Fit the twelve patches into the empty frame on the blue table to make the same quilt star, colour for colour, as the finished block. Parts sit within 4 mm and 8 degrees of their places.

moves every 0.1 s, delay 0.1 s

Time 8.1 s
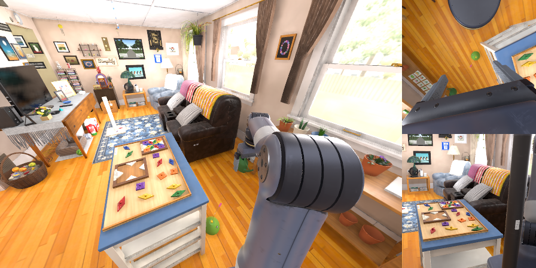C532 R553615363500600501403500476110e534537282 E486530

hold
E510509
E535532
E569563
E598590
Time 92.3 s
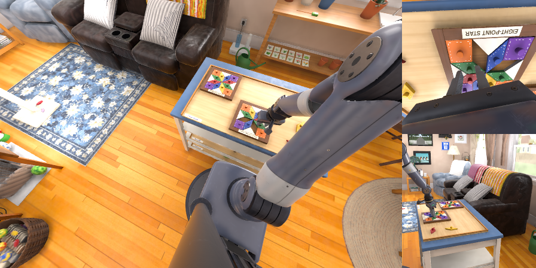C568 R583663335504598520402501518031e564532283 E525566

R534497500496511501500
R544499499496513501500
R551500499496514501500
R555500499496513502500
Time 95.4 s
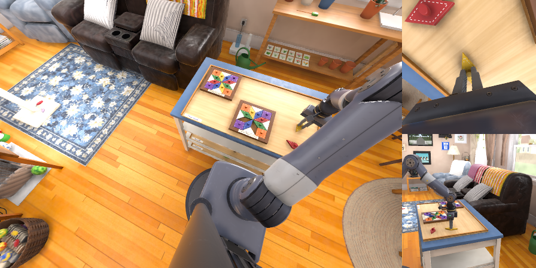C568 R640669335500600500428500570013e595552291 E525566

hold
R499496500
R499490500
R496482499500498500500
R489477499500494500500
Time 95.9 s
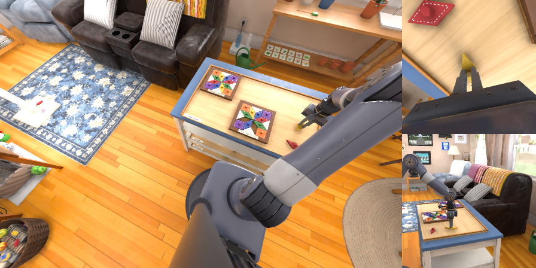C568 R640666336500600500428500570013e595551291 E525566

R476478499500490500500
R461485498500487500500
R449492497500484500500
R441496497500483500500
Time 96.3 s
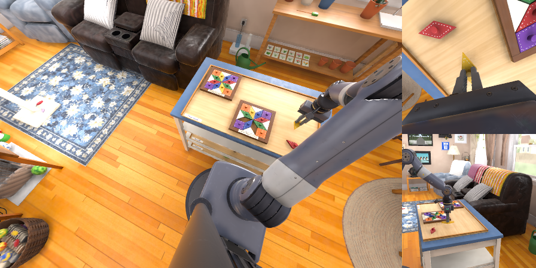C568 R627659335501600500418501557013e587544288 E525566

R438498497500484501500
R437500497500484501500
R436500497500483501500
R437500497500483501500
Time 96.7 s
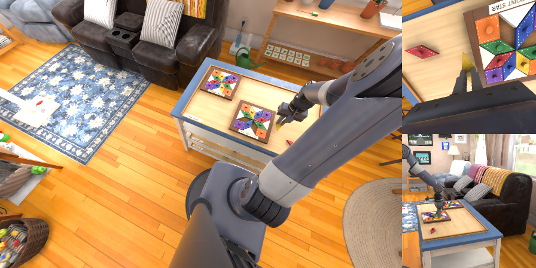C568 R601658334501600500406501535013e573536286 E525566

R442501497500483501500
R453503498500483501500
R466505499500486501500
R479506499500491500500
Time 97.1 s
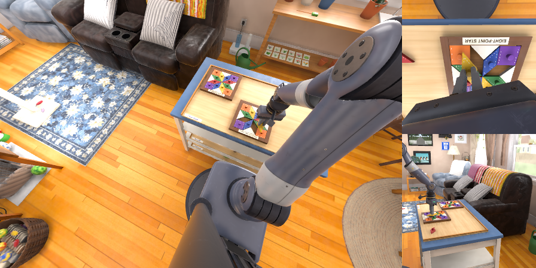C568 R578659333500600500401500510013e562532284 E525566

R489505499500495500500
R496502499
hold
hold
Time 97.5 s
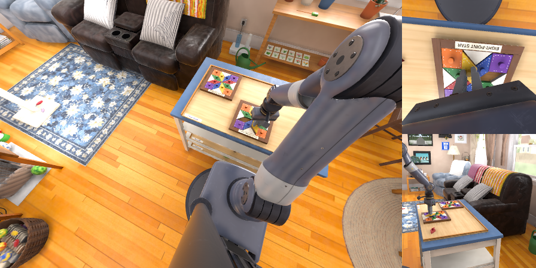C568 R573661333500600499400500504013e559533286 E525566

hold
hold
hold
hold
hold
hold
R501500500
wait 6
R501505499
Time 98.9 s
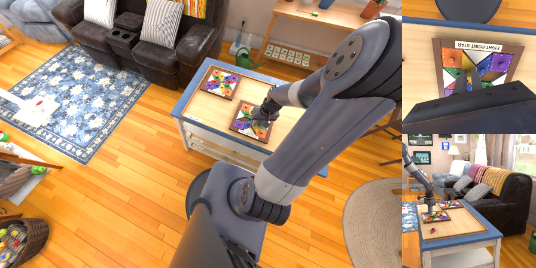C568 R574661333500600500400500504013e560533286 E525566

R501511498
R500512498
R500510499
R500508499
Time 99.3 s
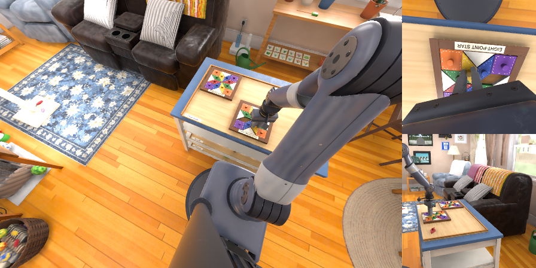C568 R574665333500600500400500504013e560534288 E525566

R500506499
hold
R500501500
hold
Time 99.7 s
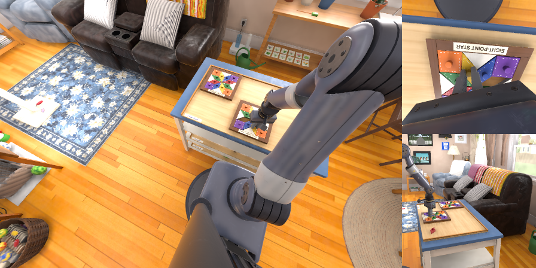C568 R574667333500600499400500504013e561536290 E525566

hold
R500501500501499500518
hold
R500501500500500500500
hold
R501499499
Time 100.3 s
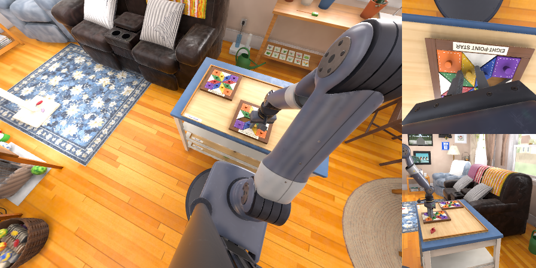C568 R574668333500600500400500504031e561536291 E525566

hold
R500495499
R500487500
R504484498
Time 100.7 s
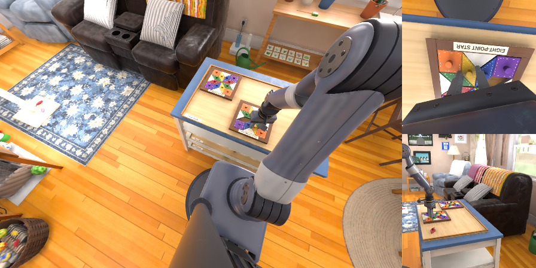C568 R574667333500600500400500504031e561535290 E525566

R510485494
R522490487
R536496480
R547499474
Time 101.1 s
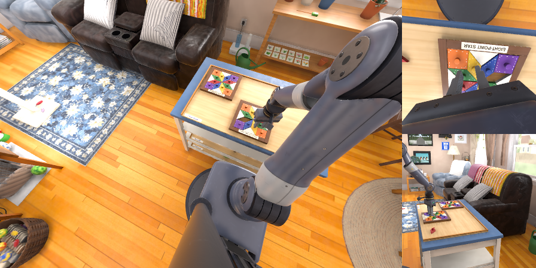C568 R579661330500600500400500504031e562532284 E525566

R555500471
R558500469500500500500
R559500468
R555502470
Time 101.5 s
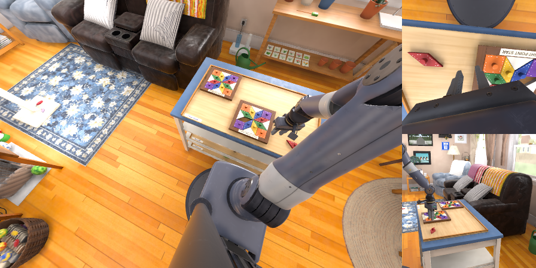C568 R601661319500600500400500504031e573532279 E525566

R545507476
R533510483
R521509489
R511510494
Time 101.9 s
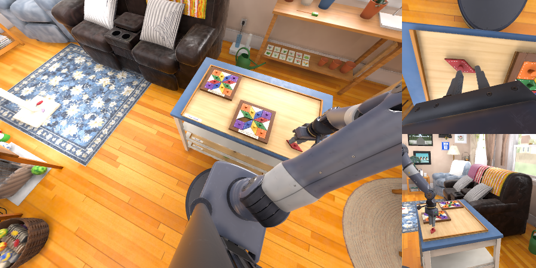C568 R621663308500600500400500504031e584535275 E525566

R504513498
R501512499
hold
hold
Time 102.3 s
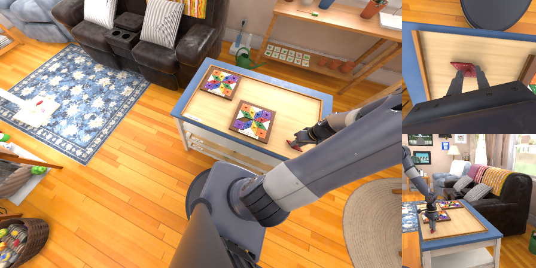C568 R624668307500600500400500504031e588538277 E525566

R499500500
hold
hold
hold
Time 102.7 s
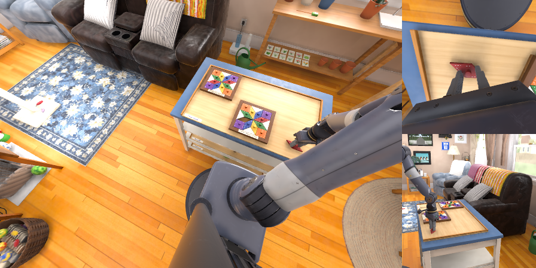C568 R624669307500600500400500504031e588539277 E525566

R500499499500500500469
hold
hold
hold
hold
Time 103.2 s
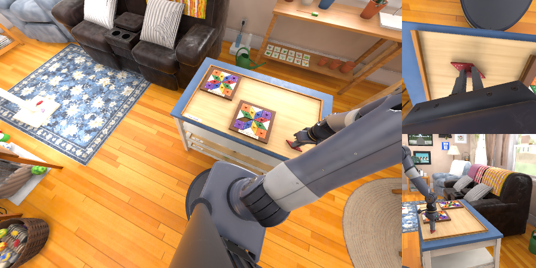C568 R624669307500600500400500504014e588538277 E525566

hold
R500496500
R500490500
R497483502500498500500
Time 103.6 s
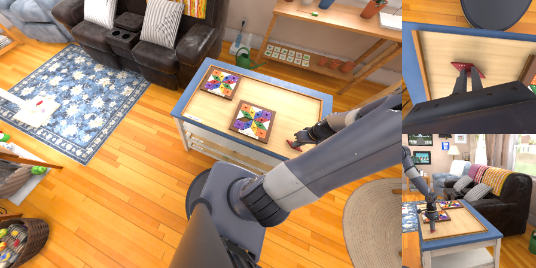C568 R624668307500600500400500504013e588538277 E525566

R492478505500495500500
R482479510500492500500
R470486517500488500500
R461493524500486500500
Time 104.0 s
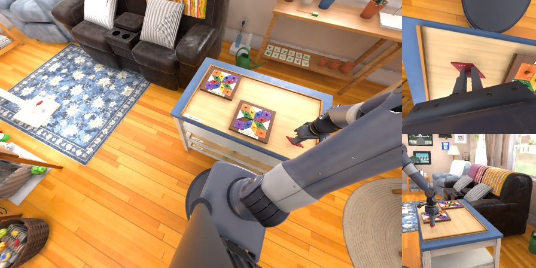C567 R619659310501600500400501495013e581534274 E525566

R455497528500486501500
R453499529500486501500
R452500529500485501500
R452500530501485500500
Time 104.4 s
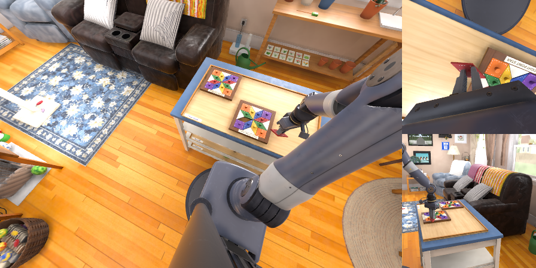C568 R599658322501600499404500473013e572532278 E525566

R452500530501485500500
R452500530500485501500
R452500531500485501500
R457501528500486501500
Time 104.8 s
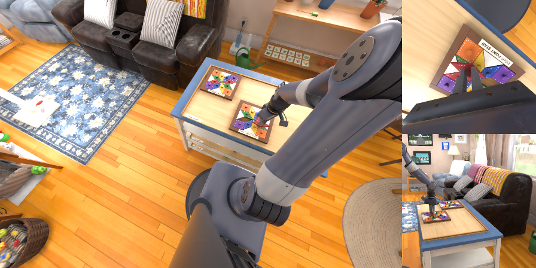C568 R578658335501600499412500452013e562532284 E525566

R465502522501486501500
R474504516501488501500
R484506510500491500500
R491505506500495500500
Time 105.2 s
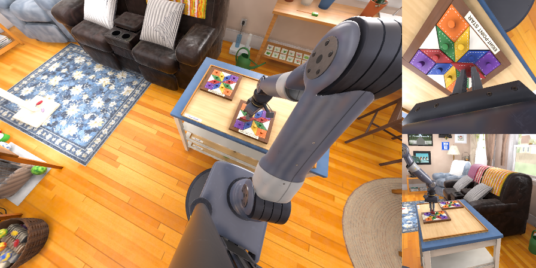C568 R563660344500600500423500436013e555535290 E525566

hold
hold
hold
hold
hold
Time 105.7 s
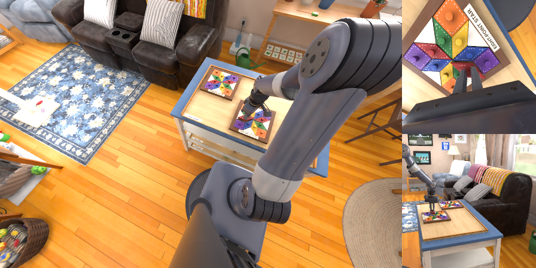C568 R562661345500600500425500434013e554536292 E525566

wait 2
R500505500500499500500
R499510500
R499511500500499500500
R500510499
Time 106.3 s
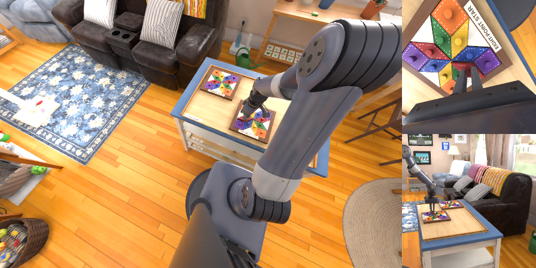C568 R562664345500600500425500434013e554537294 E525566

R501508499
R501506499
R500503499
hold
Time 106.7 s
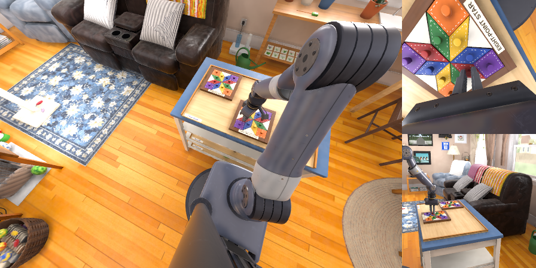C568 R562667345500600500426500433013e555539296 E525566

hold
R500500500500500500518
hold
hold
R501499499
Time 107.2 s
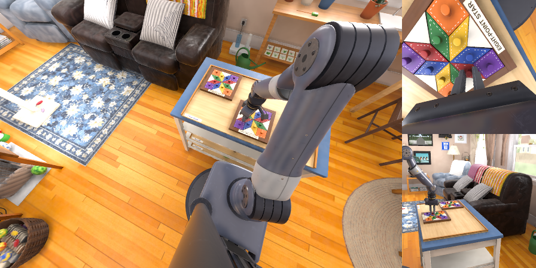C568 R562667345500600499426500433022e555539297 E525566

hold
hold
R500495499
R500488499
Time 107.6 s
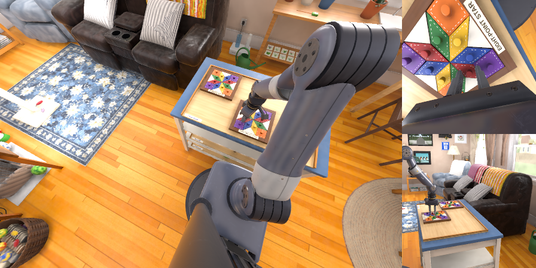C568 R562667345501600500426500433031e555539296 E525566

R500483499
R500483499
R500487499
hold
